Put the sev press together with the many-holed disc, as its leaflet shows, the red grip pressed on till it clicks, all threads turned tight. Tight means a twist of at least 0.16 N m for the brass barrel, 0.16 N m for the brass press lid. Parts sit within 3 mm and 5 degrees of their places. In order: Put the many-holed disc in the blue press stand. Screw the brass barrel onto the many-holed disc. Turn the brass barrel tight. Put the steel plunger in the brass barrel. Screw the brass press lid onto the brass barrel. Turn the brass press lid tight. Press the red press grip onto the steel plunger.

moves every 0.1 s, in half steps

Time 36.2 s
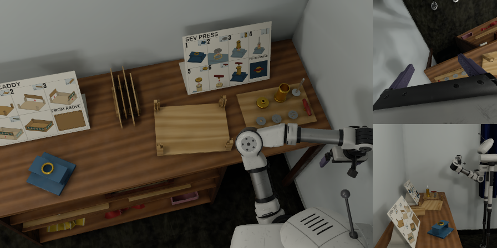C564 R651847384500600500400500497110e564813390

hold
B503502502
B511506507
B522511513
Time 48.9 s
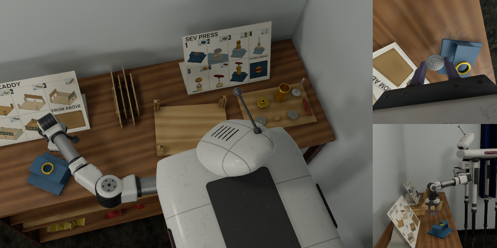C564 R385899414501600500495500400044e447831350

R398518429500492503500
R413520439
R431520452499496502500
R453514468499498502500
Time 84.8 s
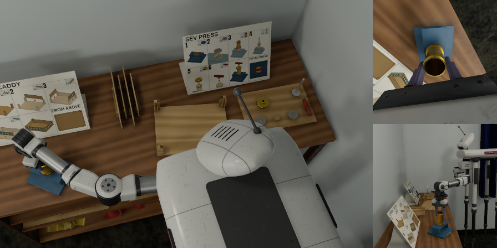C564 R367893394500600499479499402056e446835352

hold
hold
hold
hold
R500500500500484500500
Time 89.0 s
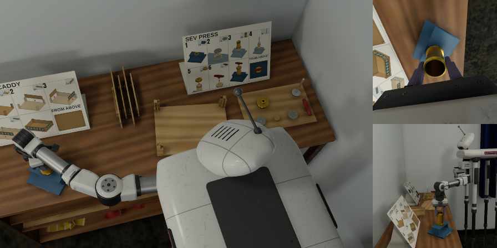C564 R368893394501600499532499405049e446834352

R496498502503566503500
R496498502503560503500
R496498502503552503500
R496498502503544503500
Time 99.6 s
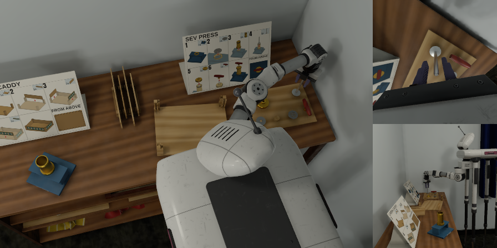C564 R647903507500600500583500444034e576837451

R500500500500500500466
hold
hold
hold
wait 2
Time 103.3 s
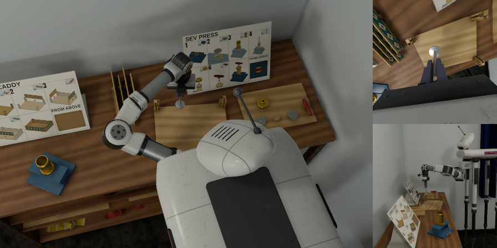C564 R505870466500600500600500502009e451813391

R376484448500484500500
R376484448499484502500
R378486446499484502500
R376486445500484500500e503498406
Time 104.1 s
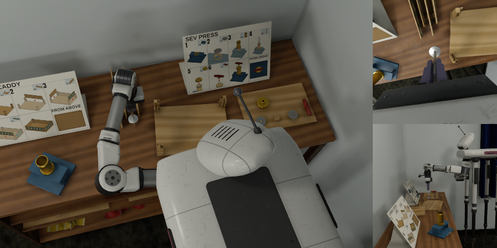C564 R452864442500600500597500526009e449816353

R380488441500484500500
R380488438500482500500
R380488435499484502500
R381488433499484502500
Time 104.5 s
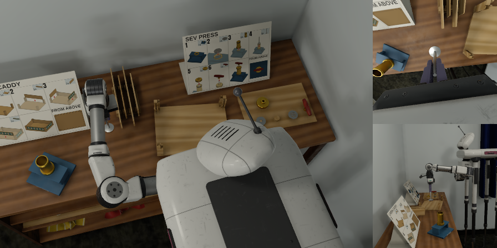C564 R431862431501600500594499535009e451817344

R381490433500484500500
R381490433502484501500
R382492432502484501500
R382492432499484502500
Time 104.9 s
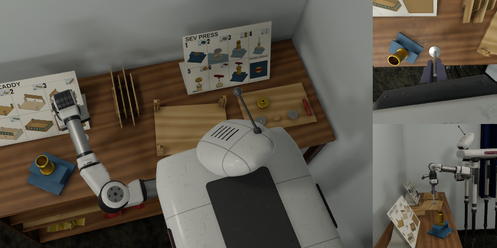C564 R404860416501600500589499547009e452818341

R383492430499484502500
R388494434499484502500
R395496435500486503500
R412498446502488501500
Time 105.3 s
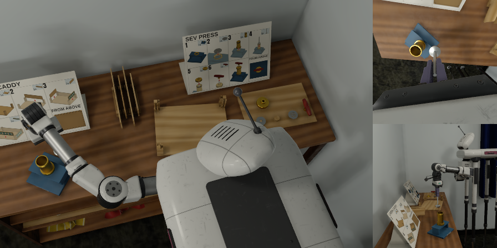C564 R382859402501600500583499556009e450819346

R430502456500490503500
R454504474499494502500
R473506485499496502500
R488504495
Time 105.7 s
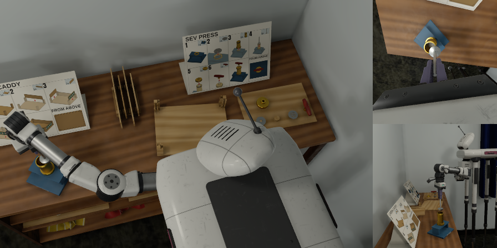C564 R372860394500600500580500560009e449820352

R496500499
hold
hold
hold
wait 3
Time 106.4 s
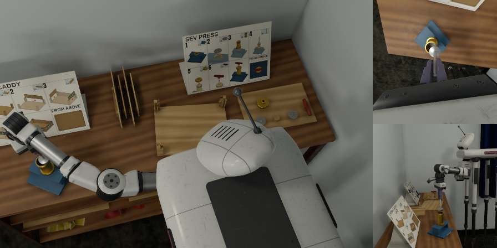C564 R371860394500600500580500560009e449820352

R490502502
R482506503
R479514503
R483520501
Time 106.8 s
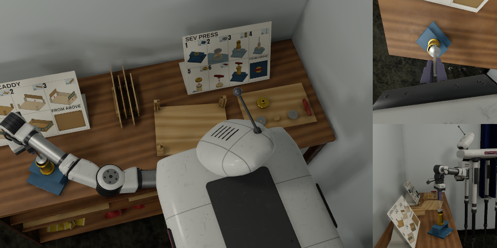C564 R368862395500600500580500560009e448821355

R490524499
R496526499
R498538499
R500552503
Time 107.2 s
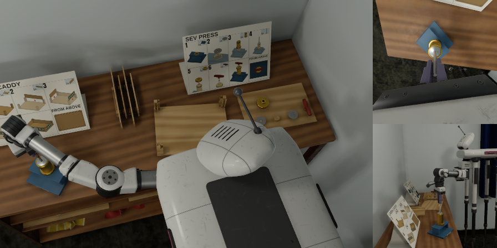C564 R367869394500600499580500560009e447823356

R502564501
R500564500
R500558500
R499546502
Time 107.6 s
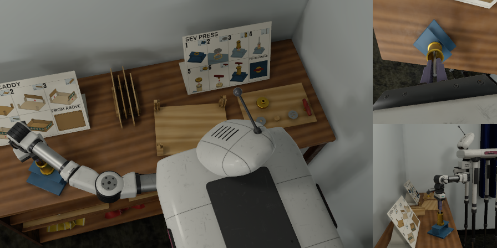C564 R367881394500600499580500560009e447830353

R500532503
R500520500
R500510500
R500504500503500500500
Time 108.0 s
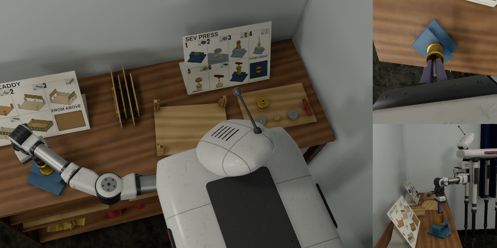C564 R367885394500600499580500560009e446832352

hold
hold
R500498503500500500517
hold
hold
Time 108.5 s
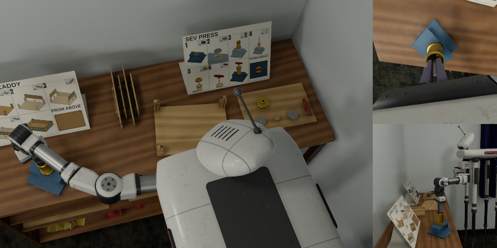C564 R367885394500600499580500560009e446832353

hold
R500500500
hold
hold
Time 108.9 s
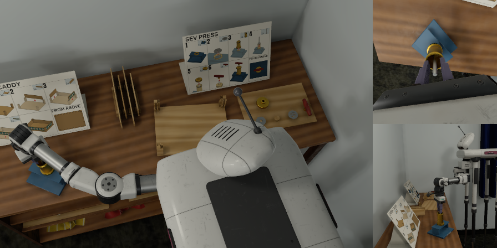C564 R367885395500600500580500560026e446832353

hold
R500488500
R500474500
R500452500
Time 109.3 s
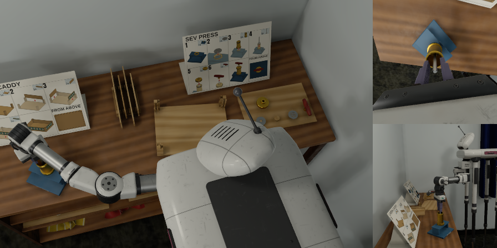C564 R367882395500600500580500560026e446831353

R503436500500500500540
R510432506500500500540
R524442515500498500540
R550458534500496500540
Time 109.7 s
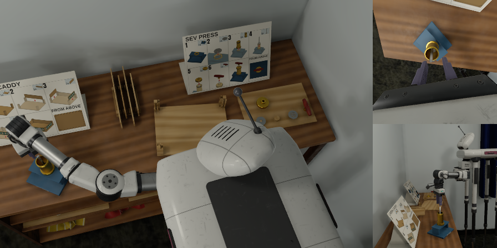C564 R370870397500600500579500561044e447825353

R577470552500492500540
R601484567500490500500
R612492571500488500500
R617500572498490499500
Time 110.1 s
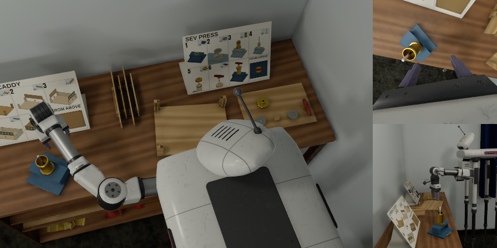C564 R390867410499600500575501566076e450821345

R617506572500490497500
R618510571500490497500e502502494
R618512568501488498500e499504502
R619514567501488498500
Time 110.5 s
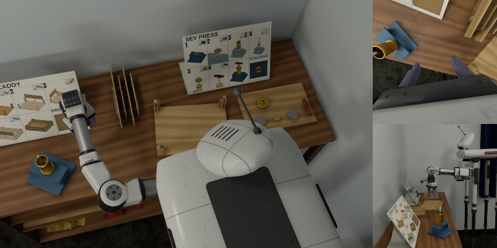C564 R413869424499600500570501572076e451821343

R619516567501488498500
R620518565501490498500
R619518564500490497500
R619520561500490497500
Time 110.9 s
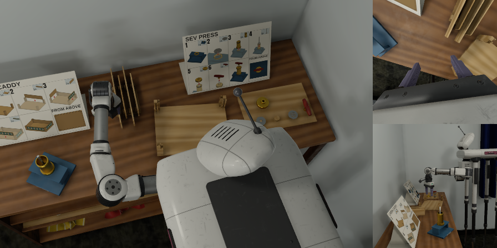C564 R434871435500600500565500576076e450819347

R620520559500490500500
R621520555500490500500
R621520555500490500500
R619524554500490497500e490498570
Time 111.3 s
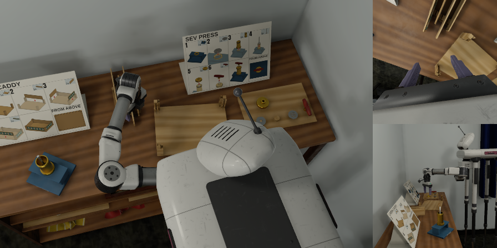C564 R461876448499600500559501581076e448817358

R621524552501490498500e492500577
R621524549501490498500e496498583
R622524548500490500500e501494592
R623526546500490500500
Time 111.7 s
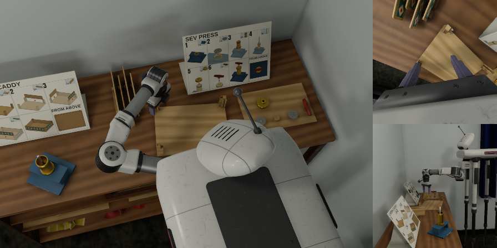C564 R485881458499600500553501585076e447816374

R623526546500490500500
R623526544501490498500
R623526544501490498500
R623528541501490498500
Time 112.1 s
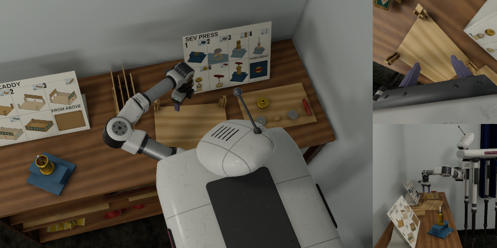C564 R510886467500600500547500588076e452815396

R623528541500490500500e544512618
R625530538500492500500e551514616
R625530538500492500500
R625530535501492498500
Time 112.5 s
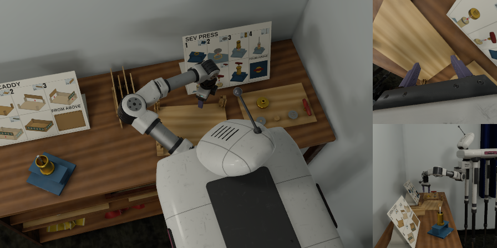C564 R532892474499600500542500591076e462817420

R626530533501490498500
R626532531501492498500
R626534531500492500500
R627536529500492500500
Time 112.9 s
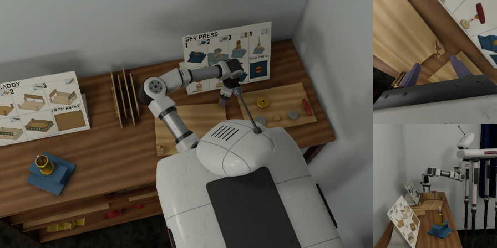C564 R557898481499600500536500593076e480820440

R629536527500492500500e604536578
R627538526501492498500
R626540525501492498500
R620540523501494498500
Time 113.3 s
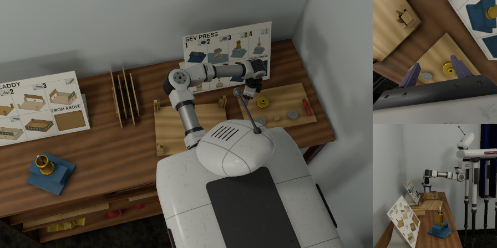C564 R586907487499600500530500595076e501827454

R612540519501496498500
R594536516501496498500
R573532512
R548522509
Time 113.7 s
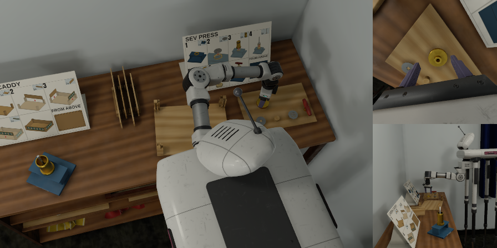C564 R603914490500600500528500596076e520833460

R530514505
R513506503
hold
hold
hold
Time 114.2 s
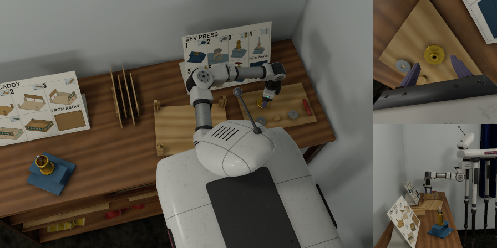C564 R606915490500600500528500596076e524834461

hold
R496510502
R493520502
R492536504
R496546502
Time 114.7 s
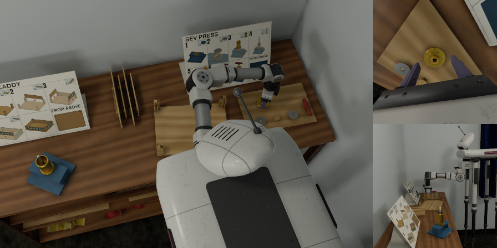C564 R605919490500600500528500596076e523836461

R499542502
R500528500
R499514502
hold
